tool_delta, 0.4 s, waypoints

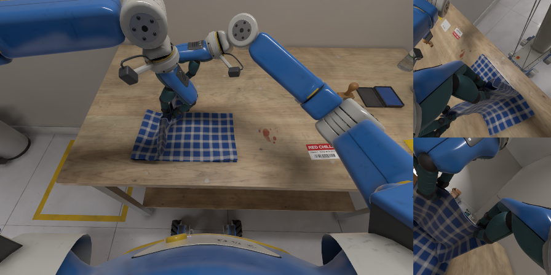R -92 366 429, -45 89 1, -89 -45 0, 0, tips 15 33 124, 21 46 124, 4 44 124. L -92 367 300, -45 89 0, -89 -45 1, 0, tips 14 -36 125, 22 -48 125, 4 -48 125. Base. Head 0 58. Camera 1443, 0 85 53, 100 0 0

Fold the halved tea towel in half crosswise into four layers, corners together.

R500405528480500500500t501511497i499492497m500498499 L500405528480500500500t502485495i498510495m500504498 B500500500 E500500
